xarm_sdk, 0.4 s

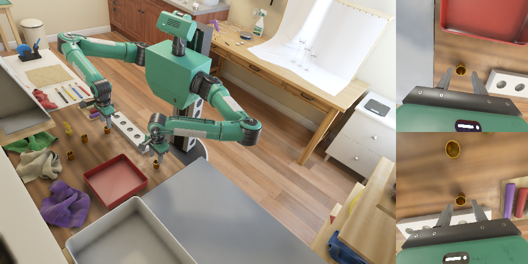R 515 -72 866, 0 -1 -100, -17 -99 1, 48. L 520 271 864, 0 -1 -100, -17 -99 1, 47. Base. Camera 1085 754 1727, -66 -34 -67, -57 81 14
right.set_servo_cartesian([514.8, -71.6, 866.1, 179.6, 0.0, -9.9])
right.set_gripper_position(371)
left.set_servo_cartesian([520.3, 270.9, 863.6, 179.6, -0.2, -9.8])
left.set_gripper_position(365)
base.move(0.0, 0.0, 0.0)

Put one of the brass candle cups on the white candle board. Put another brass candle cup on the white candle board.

right.set_servo_cartesian([516.3, -68.7, 835.8, 179.7, 0.0, -9.8])
left.set_servo_cartesian([517.3, 273.8, 833.3, 179.7, -0.3, -9.8])
